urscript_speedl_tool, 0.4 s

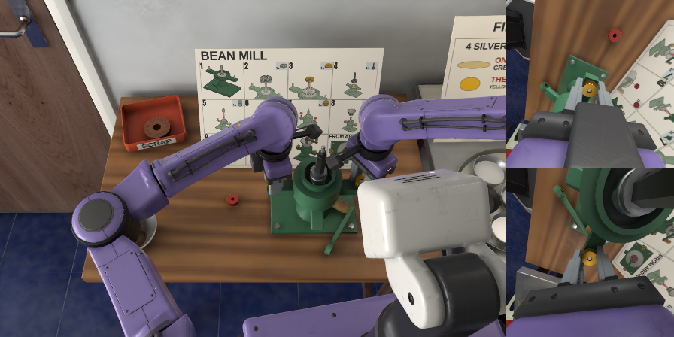R 210 850 507, 0 100 -1, -58 0 81, 27. L 20 851 508, 0 100 0, -24 0 97, 27. Base. Camera 979, -2 84 54, 100 3 0

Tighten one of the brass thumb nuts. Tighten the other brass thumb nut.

speedl(in_tool([0.000, 0.000, 0.000, 0.01, -0.01, -1.08]), a=5) # right
rq_move(142) # right
speedl(in_tool([0.002, 0.000, 0.000, 0.00, 0.02, -1.10]), a=5) # left
rq_move(141) # left
set_base([0.000, 0.000, 0.000])
